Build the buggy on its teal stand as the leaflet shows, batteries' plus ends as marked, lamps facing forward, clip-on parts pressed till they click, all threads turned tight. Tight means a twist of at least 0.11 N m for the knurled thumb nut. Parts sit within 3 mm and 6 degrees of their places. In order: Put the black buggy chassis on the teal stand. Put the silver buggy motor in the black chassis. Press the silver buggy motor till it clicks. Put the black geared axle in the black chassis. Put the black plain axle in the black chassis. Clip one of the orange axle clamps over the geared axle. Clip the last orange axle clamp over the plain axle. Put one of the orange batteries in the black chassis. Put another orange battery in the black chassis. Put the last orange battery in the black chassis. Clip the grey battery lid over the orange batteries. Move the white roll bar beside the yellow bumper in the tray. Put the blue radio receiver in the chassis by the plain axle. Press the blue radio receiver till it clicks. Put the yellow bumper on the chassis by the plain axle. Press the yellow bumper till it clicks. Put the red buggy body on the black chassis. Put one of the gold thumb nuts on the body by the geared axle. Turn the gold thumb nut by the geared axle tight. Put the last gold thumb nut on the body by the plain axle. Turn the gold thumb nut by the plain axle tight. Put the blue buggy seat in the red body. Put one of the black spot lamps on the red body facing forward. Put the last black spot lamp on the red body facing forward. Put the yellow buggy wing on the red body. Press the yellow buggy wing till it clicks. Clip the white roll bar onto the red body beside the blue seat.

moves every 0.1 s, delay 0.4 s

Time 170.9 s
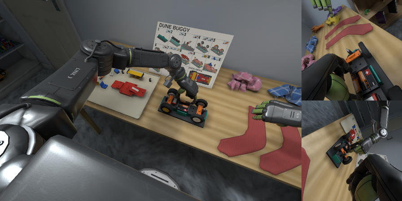C555 R605616310501589546406485531000t521544580i517548624m506543575r490540566l478539560e627574209 L545636345500600497408501540043t515494624i515418625m506455563r490457556l478458551e457563334 E522555

L499499499500482500500t500496500i500505500
L499498499501482500500t500496500i500505500
L499498499501483500500t500496500i500505500
L500498499500483500500t500495500i500505500
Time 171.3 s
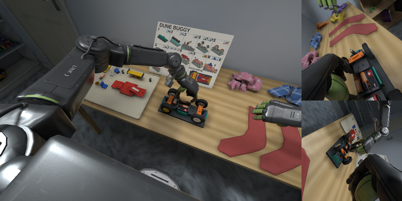C555 R605616310501589546406485531000t521544580i517548624m506543575r490540566l478539560e628574209 L545634345500600497403501524035t515489624i515423625m506456574r490460566l479461559e455559334 E522555

L500499499500483500500t500495500i500505500
L500498498500483500500t500495500i500506500
L499498498500484500500t500495500i500506500e533459490
L498498498499486501500t500495500i500506500e525472491
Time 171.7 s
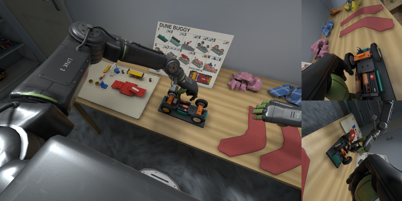C555 R605616310501589546406485531000t521544580i517548624m506543575r490540566l478539560e628574209 L545634345501600498400501499027t515485624i515429626m507456574r490460566l479461560e456549335 E522555

L498499498499488501500t500495500i501506500e509493497
L498500498499489500500t500495500i501506500
L498499500500489499500t500495500i501506500
L498499500501486500500t499495500i500506500
